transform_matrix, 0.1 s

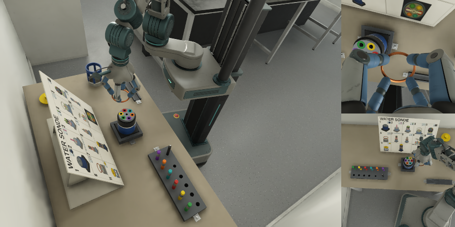R 420 161 166, 0 0 -100, -37 -93 0, 54, tips 0 -36 156, 36 0 157, 0 37 156, -36 0 156. Camera 525 795 819, -32 -57 -76, -94 31 16
matrix: 0.928 -0.372 0.000 0.420 -0.372 -0.928 -0.002 0.161 0.001 0.002 -1.000 0.166; gripper: 0.054; thumb: 0.000 -0.036 0.156; index: 0.036 0.000 0.157; middle: 0.000 0.037 0.156; ring: -0.036 0.000 0.156

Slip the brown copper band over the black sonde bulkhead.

matrix: 0.953 -0.302 0.001 0.415 -0.302 -0.953 -0.003 0.213 0.002 0.003 -1.000 0.178; gripper: 0.039; thumb: 0.000 -0.029 0.155; index: 0.024 0.000 0.153; middle: 0.000 0.024 0.153; ring: -0.024 0.000 0.153
